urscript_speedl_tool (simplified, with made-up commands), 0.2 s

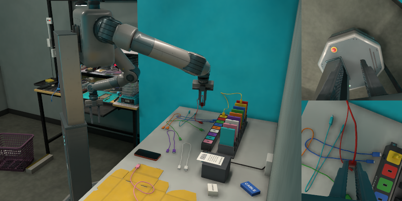R 334 647 1702, 7 96 26, 97 -1 -22, 16. L -414 869 1905, 6 97 -23, 97 0 26, 40. Base. Camera 1605, 0 35 94, 100 0 0

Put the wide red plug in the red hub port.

right: speedl(in_tool([-0.016, 0.123, 0.098, -0.27, 0.84, 0.57]), a=5)
right: rq_move(255)
left: speedl(in_tool([-0.002, -0.001, 0.000, 0.00, 0.00, 0.00]), a=5)
left: rq_move(175)
set_base([0.000, 0.000, 0.00])
